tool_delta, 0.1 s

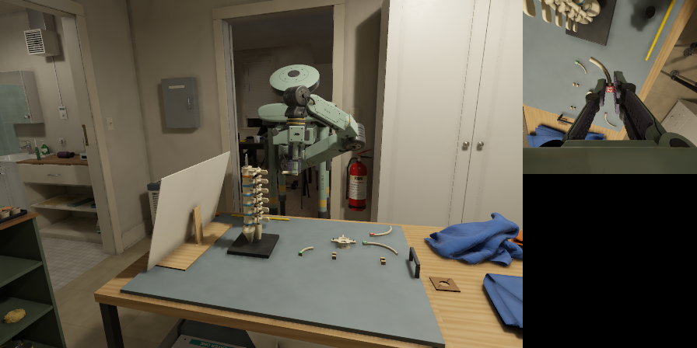R 105 239 1017, -6 99 -10, 2 10 100, 12. Base. Camera 1355, -1 24 97, 100 4 0

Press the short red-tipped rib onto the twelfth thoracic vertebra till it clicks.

R506496497501500510488 B500500500
